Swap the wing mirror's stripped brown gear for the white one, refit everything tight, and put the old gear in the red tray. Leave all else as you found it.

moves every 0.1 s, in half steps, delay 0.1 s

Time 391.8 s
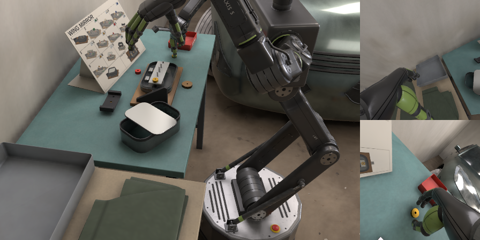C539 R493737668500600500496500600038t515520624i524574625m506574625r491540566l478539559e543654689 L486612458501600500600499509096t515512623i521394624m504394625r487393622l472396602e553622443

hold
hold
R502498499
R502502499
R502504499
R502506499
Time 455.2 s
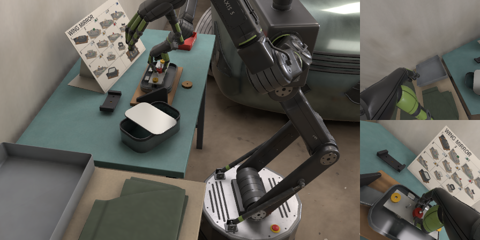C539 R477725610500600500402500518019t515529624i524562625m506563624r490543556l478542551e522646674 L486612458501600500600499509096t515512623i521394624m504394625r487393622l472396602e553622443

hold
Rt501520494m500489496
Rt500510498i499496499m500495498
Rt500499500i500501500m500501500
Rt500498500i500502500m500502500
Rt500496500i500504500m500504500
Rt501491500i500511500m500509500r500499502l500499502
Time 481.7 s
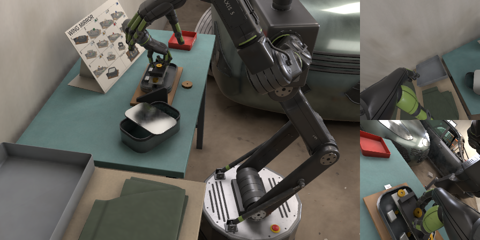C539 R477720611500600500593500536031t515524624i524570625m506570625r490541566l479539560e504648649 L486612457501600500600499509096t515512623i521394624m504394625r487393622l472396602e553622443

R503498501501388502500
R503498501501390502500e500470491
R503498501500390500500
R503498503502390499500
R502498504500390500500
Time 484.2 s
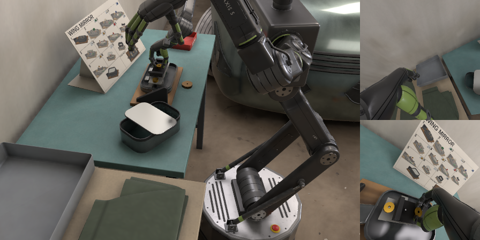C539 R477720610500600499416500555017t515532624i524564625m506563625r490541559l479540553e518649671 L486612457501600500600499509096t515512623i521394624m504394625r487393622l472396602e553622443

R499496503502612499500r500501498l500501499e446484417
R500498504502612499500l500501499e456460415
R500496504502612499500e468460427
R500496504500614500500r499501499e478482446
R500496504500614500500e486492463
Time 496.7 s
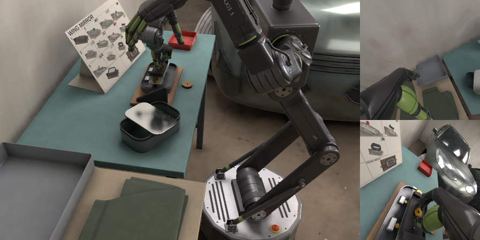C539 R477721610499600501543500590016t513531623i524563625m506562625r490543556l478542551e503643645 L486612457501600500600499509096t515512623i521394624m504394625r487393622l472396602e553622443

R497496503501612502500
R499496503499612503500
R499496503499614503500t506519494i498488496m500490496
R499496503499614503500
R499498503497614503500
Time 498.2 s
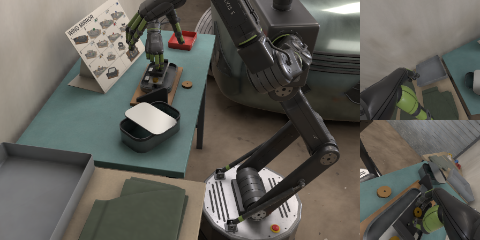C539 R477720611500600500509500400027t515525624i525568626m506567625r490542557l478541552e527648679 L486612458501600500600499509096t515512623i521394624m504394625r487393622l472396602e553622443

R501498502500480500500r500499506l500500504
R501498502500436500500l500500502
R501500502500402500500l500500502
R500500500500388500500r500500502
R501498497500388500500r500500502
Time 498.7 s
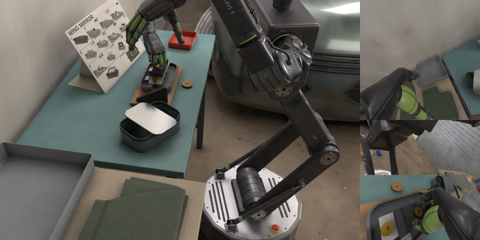C539 R477721611499600500557501418030t515524624i524569626m506570625r490541563l478540557e519649672 L486612458501600500600499509096t515512623i521394624m504394625r487393622l472396602e553622443

R501496497502388499500l500500502
R503496501502388499500r500500502e452492421
R503498501502388499500
R503498501502388499500
R503498501502388499500
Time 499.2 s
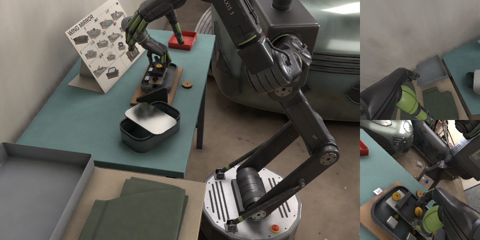C539 R477721611499600500600501507030t515524624i524569626m506570625r490541566l478540559e506649653 L486612457501600500600499509096t515512623i521394624m504394625r487393622l472396602e553622443

R501498502502388499500
R501498502500388500500e491478474
R503498501500388500500
R503498501500390500500
R503498503502390499500
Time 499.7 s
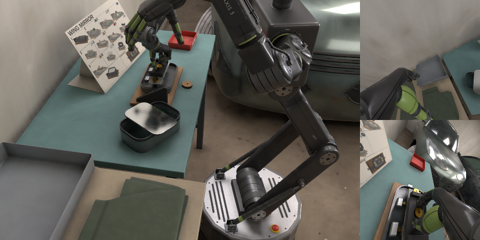C539 R477721610499600500543500590030t515524624i524569626m506570625r490541566l478540559e503644645 L486612457501600500600499509096t515512623i521394624m504394625r487393622l472396602e553622442

R502498504502390499500e513470520
R503498503499390498500
R503498501499390498500
R503498501499390498500e535490565
R503500503499390498500e549510586
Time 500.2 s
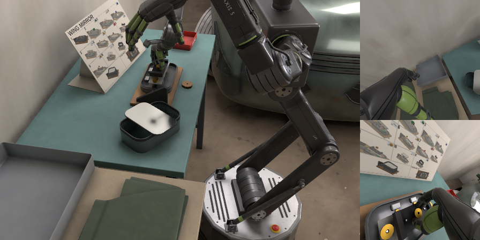C539 R477721610500600501444499583030t515524624i524569626m506570625r490541566l478540559e507638653 L486612457501600500600499509096t515512623i521394624m504394625r487393622l472396602e553622443

R503500503498390501500t500504500i500494499m500496500e565526598
R503500503498390501500i500494499e581538604
R502498504498392501500i500495500m500496500
R500498504498396501500t500503500i500496500m500496500
R499498503497410499500t500503500i500501500m500496500
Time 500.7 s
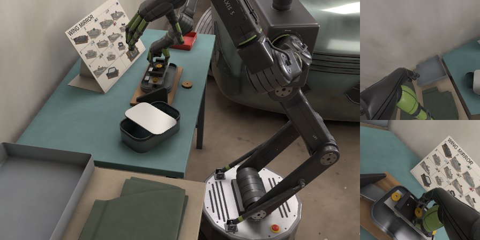C539 R477721611500600501400500495022t515528624i524564625m506565625r490541566l478540559e525643677 L486612458501600500600499509096t515512623i521394624m504394625r487393622l472396602e553622443

R499498503497448499500t500503500m500496500
R501498502498484501500t499500500i499498500m500500499
Rt500509498i499493499m500497499r500500498l501500499
Rt501518494i499489497m500493496r500500497l501500497
R501498502500510500500t501519494i499490497m500492497
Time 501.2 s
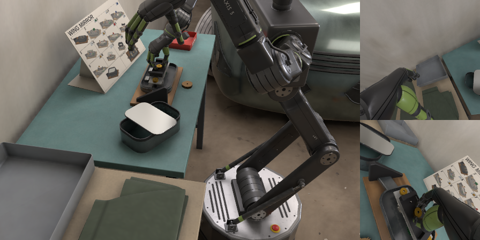C539 R477721611499600501407500463019t515530624i524564626m506563625r490541565l479540559e533643683 L486612458501600500600499509096t515512623i521394624m504394625r487393622l472396602e553622443

R501498502500550500500t501514496i499493498m500494498r499500497e476526486
R500498500500592500500i498493498r499500497l500500498
R498498501501610502500t502515495i498492497l501500498
R498498501501612502500t502517494i498491497m499493497r500500497l501501498
R498498501501612502500t503520493i498490497m499492497l500501498
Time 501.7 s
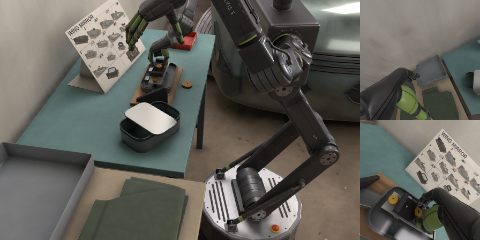C539 R477721611500600500404500528017t515530624i524563625m506562625r490541561l479540555e524647676 L486612458501600500600499509096t515512623i521394624m504394625r487393622l472396602e553622443

R498496501503612501500t503522493r500501497l500500498e431512413
R499498503503612501500l500500498e441494410
R499498503503612501500t504521493r500501498l500501498e451468414 Le500500500
R499496503502612499500e463458420
R499496503500612500500e474468435
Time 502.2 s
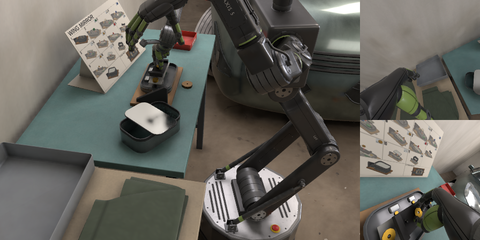C539 R477721610499600501476499597017t514530624i524562625m505562625r490542557l478541552e507647655 L486611457501600500600499509096t515512623i521394624m504394625r487393622l472396602e552622443

R499496503501614502500r500501499l500501499e482488455
R499496503501614502500
R497496503498612501500
R497496503498612501500e502516505
R499496503499612503500
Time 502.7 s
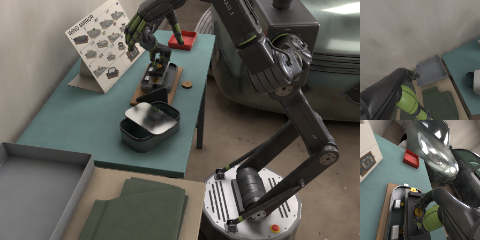C539 R477721610500600501571499570016t514531624i524563625m505562625r490542556l478542551e502646645 L486612457501600500600499509096t515512623i521394624m504394625r487393622l472396602e553622442

R499496503499614503500
R499496503499614503500t505520493i498489496m501491496r500501499
R499498503499612503500
R499498503499612503500
R500496504499614503500
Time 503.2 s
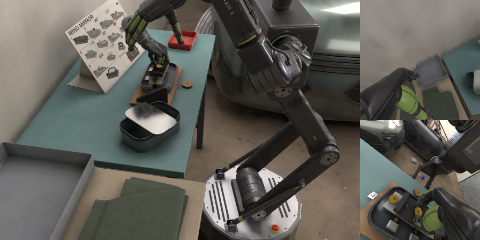C539 R477721610500600502597501474016t516531624i524563625m506562625r490543556l478542551e506650654 L486612457501600500600499509096t515512623i521394624m504394625r487393622l472396602e553622443

R500498504499614503500
R500498504499614503500t502514496i498492498m499494498
R502498504499614503500t500504499i499498499m500498499
R501498502497602503500t500499500i500501500m500501500
R501496502497562503500t500497500i500503500m501503500
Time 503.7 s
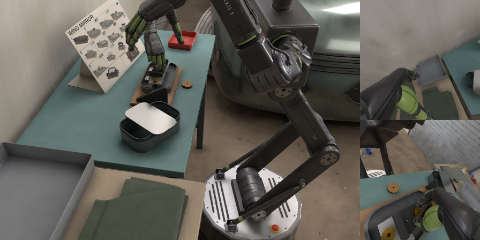C539 R477721611501600502527501404018t515530624i524564625m506563625r490543556l478542551e522650674 L486612458501600500600499509096t515512623i521394624m504394625r487393622l472396602e553622443

Rt501496500i500505500m500505500
hold
hold
Rm500502500r500498504l501498503
Rt500499500l501497504
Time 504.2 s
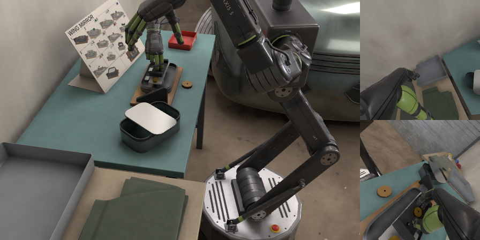C539 R477721611500600501509501400027t516526624i524569625m506568625r490543556l478542551e527650679 L486612457501600500600499509096t515512623i521394624m504394625r487393622l472396602e552622443

R501498502500472500500r500498507l500499504
R501500502500428500500r500500504l500499502
R499500498500398500500r500500502l500500502
R499498498500390500500r500500502e431500423
R501496497500388500500l500500502
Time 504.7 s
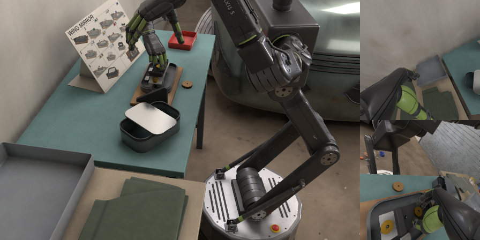C539 R476721611499600500560501420029t516525624i524569625m506569625r490541562l478540556e519651672 L486612458501600500600499509096t515512623i521394624m504394625r487393622l472396602e553622443

R502496499502388499500r500500502
R503498501502388499500t499499500r500500502l500500502
R503498501502388499500
R503498501502388499500r500499501
R503498501502388499500l501500501e478484451
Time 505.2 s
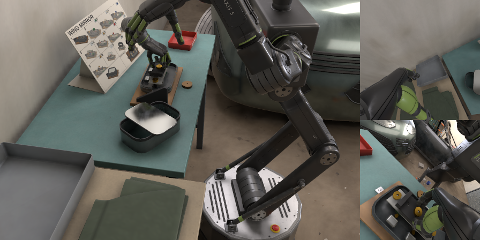C539 R476721611499600500599501511029t515525624i524569625m506569625r490541565l478540558e506651653 L486612457501600500600499509096t515512623i521394624m504394625r487393622l472396602e553622443

R503498501502388499500
R501498502500388500500e490460467
R503498503500390500500l500499501
R503496503500390500500e505460496
R503498503500390500500
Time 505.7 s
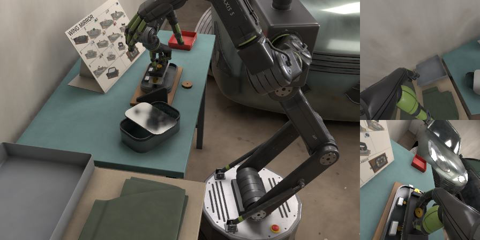C539 R477721610499600500540500592030t515524624i524569625m506569625r490540566l479539560e503643645 L486612457501600500600499509096t515512623i521394624m504394625r487393622l472396602e553622443

R503498503500388500500
R501498502500390500500e519490544
R501500502500390500500
R503500501499390498500e538500571
R503500503499390498500i500499500e553518590
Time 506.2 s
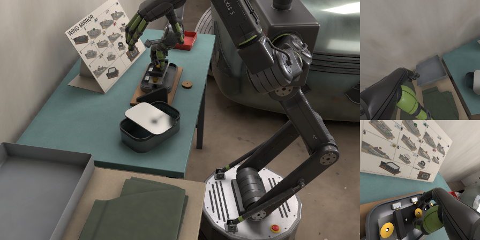C539 R477721610500600500441500580030t515524624i524569625m506569625r490540566l479539560e508637654 L486612457501600500600499509096t515512623i521394624m504394625r487393622l472396602e553622443

R503498503500390500500t500504500i500495500m500496500e569532601
R503498503498390501500
R502498504498392501500i500495500m500496500
R502498504498398501500t500503500i500495500m500496500
R499500503498418501500t500503501i499500500m500496501
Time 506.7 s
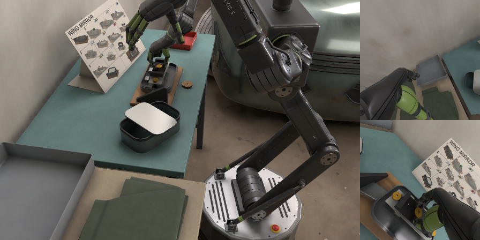C539 R477721611500600501400500491022t515528624i524565626m506565625r490540566l479539560e526642677 L486611458501600500600499509096t515512623i521394624m504394625r487393622l472396602e553622443

R499500503497456499500t500503500m500501500
Rt501505499i499495499m500498499l500500499
Rt501514496i499490498m500494497r500501498l501500498
Rt501521492i499487496m499489495r500500497l501500497
R501498502t501516495i499491497m500492497
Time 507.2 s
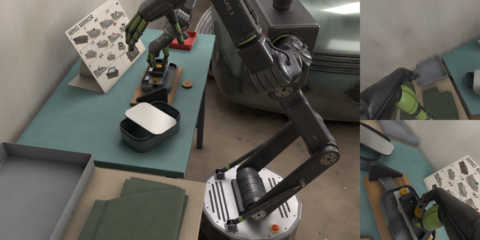C539 R477721611500600501407500463018t516530624i524562626m506563625r490540565l479539559e533642682 L486612457501600500600499509096t515512623i521394624m504394625r487393622l472396602e552622443

R501498502500504500500t500514495m500494497r500500497l501500497
R501498502501538502500i498493498m500495498r500500497e483520492
R501498502501580502500l501500497e457534471
R501498502501606502500t501515496i498492498m500494498r500500497
R501498502501610502500t502518494i498491497m500493497l500500498
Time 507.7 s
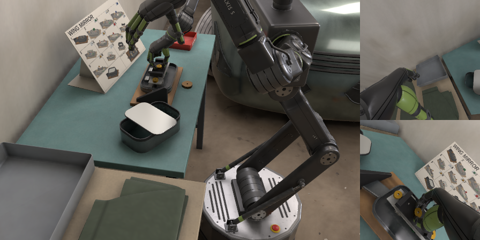C539 R477721611500600500400500502017t514530624i524562625m506563624r491540560l480539554e529645680 L486612458501600500600499509096t515512623i521394624m504394625r487393622l472396602e553622443

R499498503501594502500t503520494i498490497m500492497r499501497l500501498
R501496502502572499500t503521493m500491497
R501496502502558499500t504521493l500501499e461496452
R499496503502556499500r500501499l500501499
R499496503500556500500
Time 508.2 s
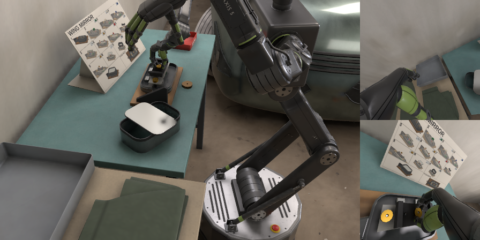C539 R477721610499600500428499569017t513530624i524561625m506562625r490541557l479540552e513648665 L486612457501600500600499509096t515512623i521394624m504394625r487393622l472396602e553622443

R501496502500556500500
R501498502500556500500t505521493m499491496r500501499l500501499e477492458
R499498503500554500500e478472455
R501496502500542500500
R501496502500530500500e489484476
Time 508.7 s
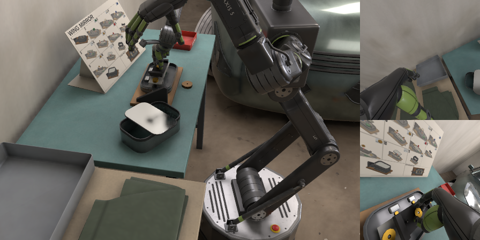C539 R477721610500600501470499595016t513530624i524561626m506562625r490542556l478541551e507647654 L486612457501600500600499509096t515512623i521394624m504394625r487393622l472396602e553622443

R499496503500522500500
R499496503500518500500e494490487
R501496502500518500500
R501496502498518501500
R501496502498518501500
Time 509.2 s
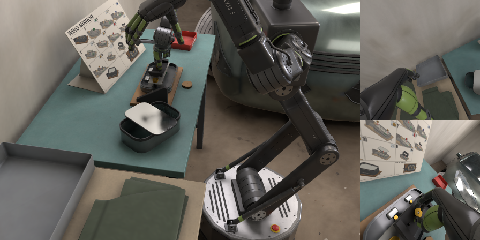C539 R477721610500600501490499599016t513530624i524561626m505562625r490542556l478541551e505644650 L486612457501600500600499509096t515512623i521394624m504394625r487393622l472396602e553622442

R501496502500518500500
R501496502500518500500t506521493i498490496r499501500e495492485
R501496502500518500500
R501496502500518500500e496490486
R501496502500518500500
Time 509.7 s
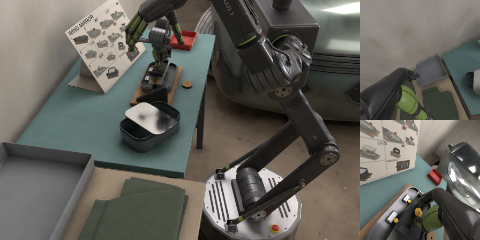C539 R477721610500600501507499600016t513531624i524561625m505562625r490543556l478542551e504644648 L486612457501600500600499509096t515512623i521394624m504394625r487393622l472396602e553622443

R499496503501518502500
R499496503501518502500
R501496502498520501500
R501496502498520501500
R499496503500518500500
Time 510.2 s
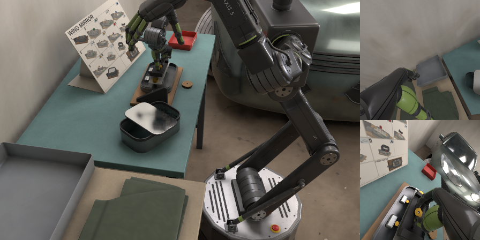C539 R477721610500600500526500597016t513531624i524561625m505563625r490543556l478542551e503644646 L486612457501600500600499509096t515512623i521394624m504394625r487393622l472396602e553622443

R499496503500520500500
R501496502500532500500t507520493e496502491
R501496502501546502500
R499496503501552502500
R499496503498554501500e497498493
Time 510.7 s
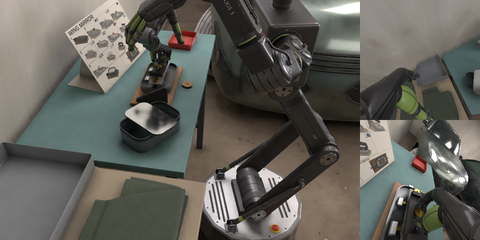C539 R477721610500600501552499585016t513531624i524561625m505563625r490543556l478542551e503645645 L486612457501600500600499509096t515512623i521394624m504394625r487393622l472396602e553622443

R501496502498544501500
R501496502498530501500
R501496502500522500500
R501496502500520500500t508519493m500489495e498500495
R501496502500518500500
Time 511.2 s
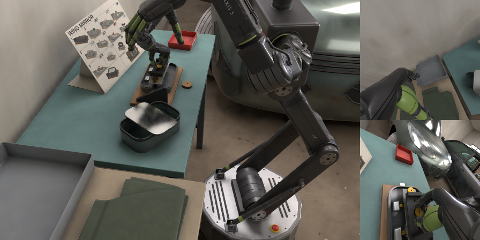C539 R477721611500600501576500565016t513532623i524561625m506564625r490543556l478542551e502646645 L486612457501600500600499509096t515512623i521394624m504394625r487393622l472396602e553622442

R501496502501518502500
R503498501500494500500
hold
hold
hold
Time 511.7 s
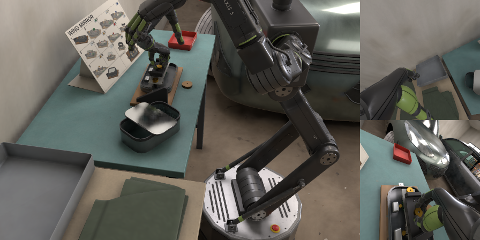C539 R477721611500600501577499563016t515532623i524562625m506564625r490543556l478542551e502645644 L486612457501600500600499509096t515512623i521394624m504394625r487393622l472396602e553622443

hold
Rt507525490i497485495m500486494
R501498502500502500500t507526489m500485493
R502498504500514500500t507527489i497485494
R502496504498528501500
R502496504498534501500
R501496502500534500500
R501496502500534500500
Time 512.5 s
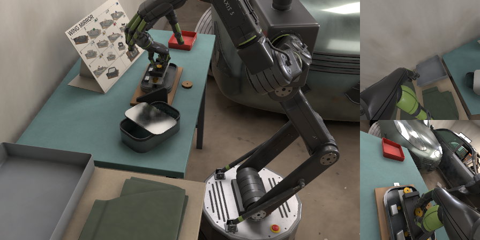C539 R477721611500600500588500547015t513532623i525561625m507564625r490543556l478542551e503646646 L486612457501600500600499509096t515512623i521394624m504394625r487393622l472396602e553622443

R501496502498532501500
R503494501498526501500t511527489i496486495m499484493
R503494501500516500500
R503496501500512500500
R502496499500512500500
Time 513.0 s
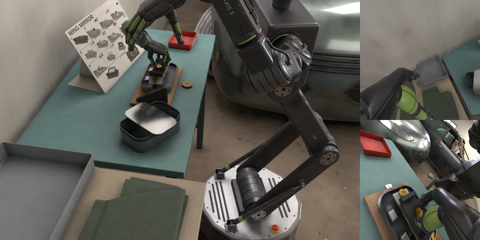C539 R477721611500600500596500527016t512532623i525561625m507564625r490543556l478542551e504647648 L486612458501600500600499509096t515512623i521394624m504394625r487393622l472396602e553622443

R503498501500500500500
Rt513527488m498483492
hold
hold
Ri496485494m501485493
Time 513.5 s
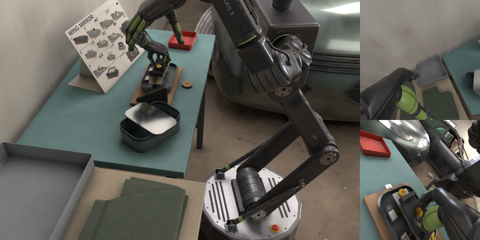C539 R477721611500600500596500526015t514532623i525561625m504563625r490543556l478542551e504648648 L486612457501600500600499509096t515512623i521394624m504394625r487393622l472396602e553622443

Rt510526489m501486493
R503498501500492500500t505513496i498493498m500493497
R503498501500476500500t499500500i501500500m499500500
R503498501500474500500t500498500i500502500m499502500
Rt500496500i500504500m499504500
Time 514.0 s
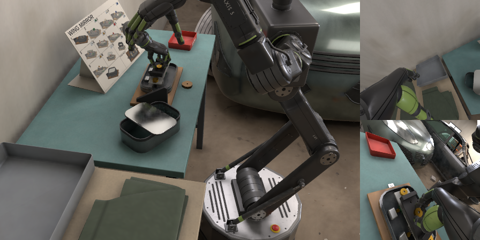C539 R477721611500600500593500537018t515530624i525562626m504563625r490543556l478542551e503647647 L486612457501600500600499509096t515512623i521394624m504394625r487393622l472396602e553622443

Rt500494500i500509500m500508500r500499502l500499502
R502498504498500501500t500494500i499509499m501508500r501497504l500499503
Ri499505500m502503501r500498506l501498506
Rt500498501i499501500r500499504l500500504
Rt501498500i500501500m501500500l500500502
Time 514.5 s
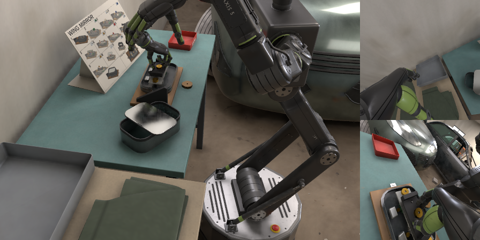C539 R477721611500600500592500540033t514523624i524572625m505571625r490540561l479540555e503647647 L486612457501600500600499509096t515512623i521394624m504394625r487393622l472396602e553622443

R503484501t501499501r500500502l500500502
R503466501
R501450493500492500500r500500502
R501442482500478500500t500499500i500501500m500502500r500500502l500500502e498462481
R499454459500450500500t500487499i500512500m500513500r500500502e489456450
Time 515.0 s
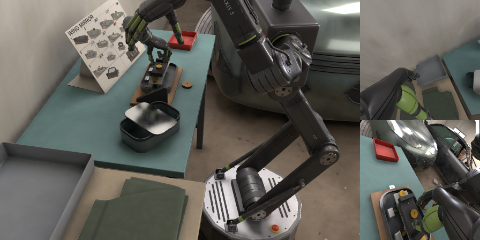C539 R477713610500600500590500544035t515522625i524572625m506572625r490540564l478540558e504644647 L486612458501600500600499509096t515512623i521394624m504394625r487393622l472396602e553622443

R499478433500418500500l501500501e483454418
R500494415500398500500t500490500r500500501e483466407
R499498409500392500500l501499500e488478413
R499498409500390500500
R498498411498390501500
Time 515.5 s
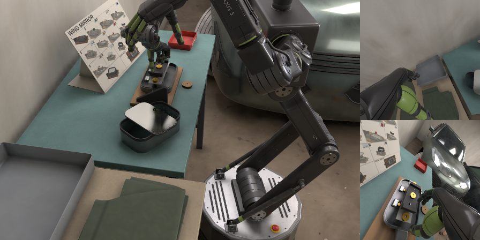C539 R476709589500600500527500596060t515509624i524584625m506585625r490540566l479539559e500634628 L486612457501600500600499509096t515512623i521394624m504394625r487393622l472396602e553622443

R499498413498390501500
R500498410498390501500
R500498410498390501500
R497498409498390501500
R497500409497390499500
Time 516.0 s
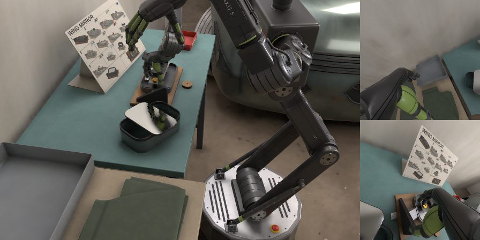C539 R475709564500600501431499572060t515509625i524584625m506585625r490540566l479539559e500630616 L486612457501600500600499509096t515512623i521394624m504394625r487393622l472396602e553622443

R498498411497390499500
R498498411497390499500
R498498411497390499500
R498498416496396500500
R497498425496406500500
